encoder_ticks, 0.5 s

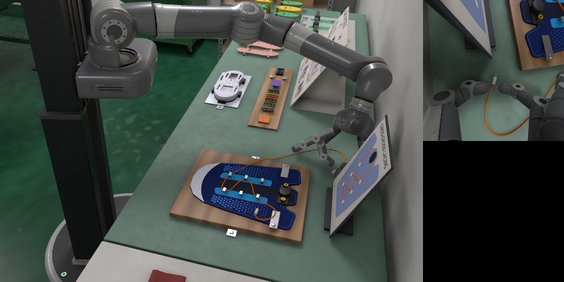R joints -15 90 -71 48 -102 -98 29, 710 -208 818, -29 -37 -88, -89 45 11, 18, tips 0 -22 158, 30 125 157, 0 19 160, -30 125 157. Torso joints 768. Base. Camera 324 -1168 1566, 2 82 -57, 100 -1 2
1879,3067,1237,2595,891,937,2380,18,0,-22,158,30,125,157,0,19,160,-30,125,157,768,0,0,2048

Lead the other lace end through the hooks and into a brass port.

1904,3058,1263,2599,919,928,2467,17,0,-21,158,30,125,157,0,19,160,-30,124,157,768,0,0,2048
